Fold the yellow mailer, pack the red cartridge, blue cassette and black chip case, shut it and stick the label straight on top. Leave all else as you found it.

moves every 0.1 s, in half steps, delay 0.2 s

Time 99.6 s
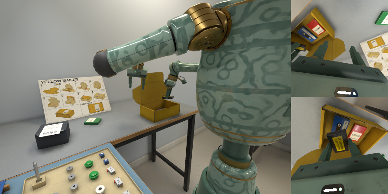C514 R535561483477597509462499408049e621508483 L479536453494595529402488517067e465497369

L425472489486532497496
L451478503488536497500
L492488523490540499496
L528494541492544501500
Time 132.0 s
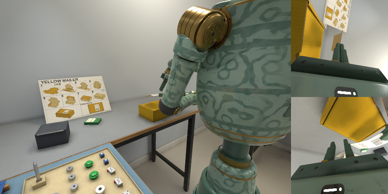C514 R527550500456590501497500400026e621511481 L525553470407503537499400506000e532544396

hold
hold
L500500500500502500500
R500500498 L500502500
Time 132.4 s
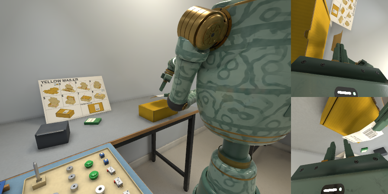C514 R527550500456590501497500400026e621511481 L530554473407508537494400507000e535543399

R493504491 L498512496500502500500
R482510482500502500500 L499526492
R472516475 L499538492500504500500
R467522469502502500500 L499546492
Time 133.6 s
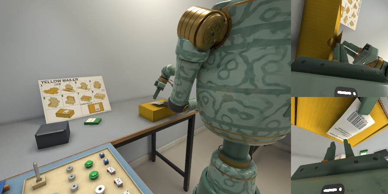C514 R514565488456590503494500400026e608516471 L530568472408508540495400507000e536544397

R500522500
R500518498
R500514498
hold
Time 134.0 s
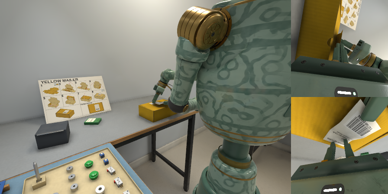C514 R513570488456590503494500400026e608517470 L530568472409508540495400507000e536544397

hold
L502498500500500500510
L502498500500500500512
L500498500
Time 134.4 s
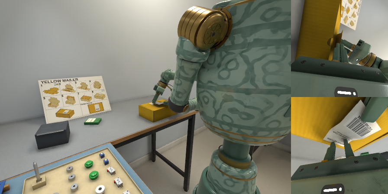C514 R513570488456590503494501400026e608517470 L530568472409508540495400507003e536544397

L502496500
L515496493
L530496485
L526494478
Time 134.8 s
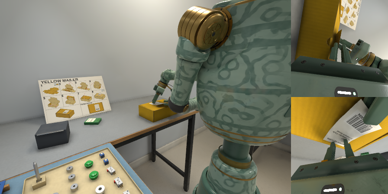C514 R513570488456590504494501400026e608517470 L531567471408508540495400507012e537544396

L510494475502500500506
L483494468
R502510496 L459492462500500500505e451512465
R505494492 L450492457e443510462
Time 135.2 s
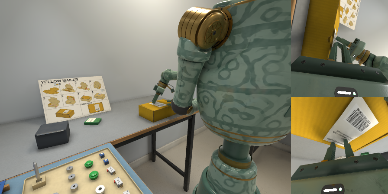C514 R513570488456589504494501400026e608517470 L535566466409508540495400507018e537546391

R509478487 L450492457500500500504
R518472476 L452490457
R527484466 L454490457500498502503
R523502466 L461492464
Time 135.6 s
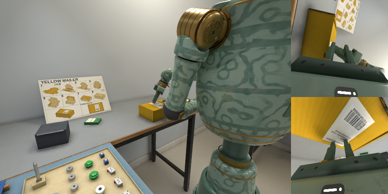C514 R514567486456590503494501400026e611518471 L524564457409508540494400507027e525548382

R516514475 L470496475
R511522485 L485498487
R505524492
R502516498
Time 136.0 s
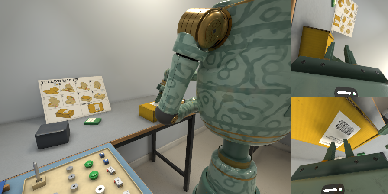C514 R519568479456590503494501400026e615522471 L516563450409508540495400507030e519548376

R502502498 L500500500
R505488492
R509472487
R521474474
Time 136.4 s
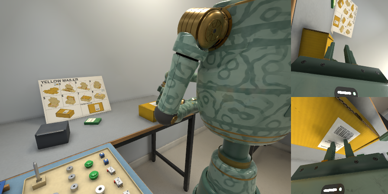C514 R519570479456590503494501400026e616522471 L516563450408508540495400507030e519548376

R530490463
R523506468
R514516479
R507522487
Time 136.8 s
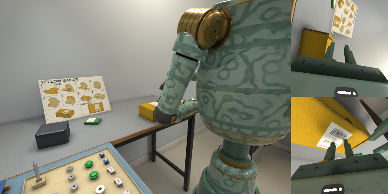C514 R524566473456590503494501400026e621524472 L516563450408507540495400507030e519548376

R505524492
R502516498
hold
hold
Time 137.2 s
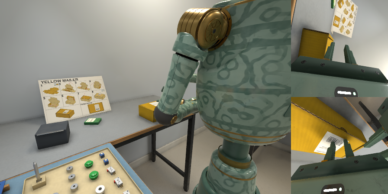C514 R525571470456590503494500400026e622526470 L516563450408507540495400507030e519548376

hold
R500486500 L490488495500500500503
R504464502498500500503 L481474488500500500507
R513440509 L469462483
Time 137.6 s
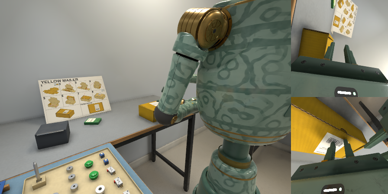C514 R525570470456590503494500400026e622526471 L516562450408508540495400507033e518548376

R526432519500500498509 L464454478500500500505
R547434537 L462450478
R565442551500500500508 L462450478500500500505
R573446555 L462450478
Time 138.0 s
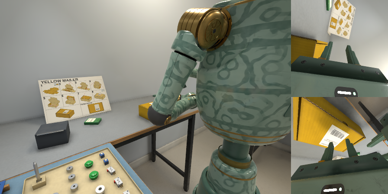C514 R531556475456590503494501400038e627520477 L508552446409508540494400507042e510546371

R573446555498500500504 L464452478502500502503
R560454546 L468460481
R543466534 L475470486e490496481
R524482518 L487484493
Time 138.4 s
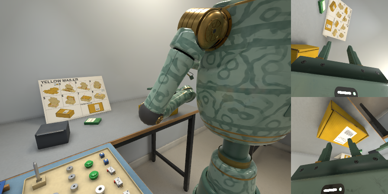C514 R546545486456590502494500400050e641514484 L500542441409508540495400507050e502543366

hold
L500498498
hold
hold
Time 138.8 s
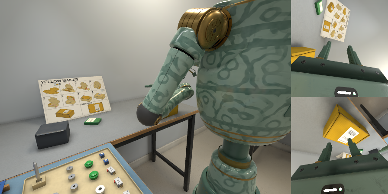C514 R549543489456590502494500400050e643512485 L499540440409507540495400507050e502543365

hold
hold
hold
hold
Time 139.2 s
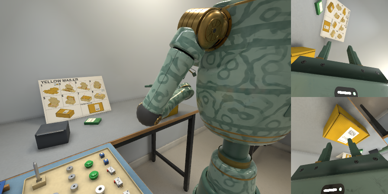C514 R549543489456590502494500400050e643512485 L499540440409507540495400507050e502543365

hold
hold
hold
hold
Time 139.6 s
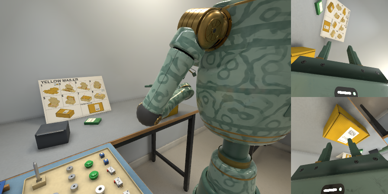C514 R549543489456590502494500400050e643512485 L499540440409507540495400507050e502543365

done
